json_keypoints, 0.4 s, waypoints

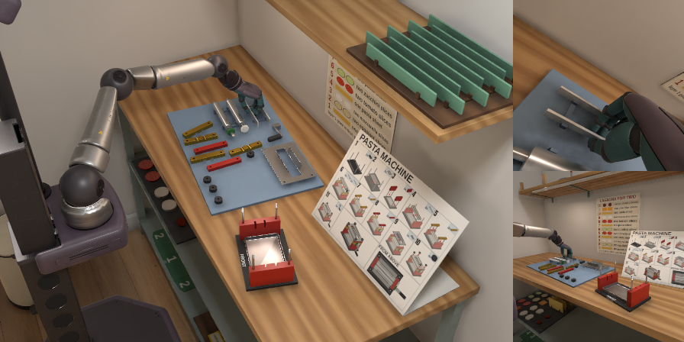R 717 301 33, 1 0 -100, 98 -19 1, 6, tips 15 37 125, 21 58 126, 4 57 126, -12 58 122, -28 60 109. Base. Camera -47 -1334 1290, 33 68 -65, 90 -44 -1
{"arm": {"points": [716.2, 301.3, 153.1, 704.3, 303.6, 33.0, 729.4, 298.7, 33.2], "thumb": [15.0, 36.5, 124.8], "index": [20.7, 57.5, 125.6], "middle": [4.0, 56.8, 125.9], "ring": [-12.4, 58.2, 121.5], "little": [-27.5, 59.9, 109.0]}, "base": [0.0, 0.0, 0.000]}

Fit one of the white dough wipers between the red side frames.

{"arm": {"points": [716.3, 301.9, 165.4, 707.1, 303.7, 45.4, 726.7, 299.9, 45.5], "thumb": [15.4, 43.7, 122.4], "index": [20.8, 52.4, 124.5], "middle": [3.9, 53.0, 124.3], "ring": [-12.4, 54.2, 121.7], "little": [-27.6, 50.9, 109.1]}}
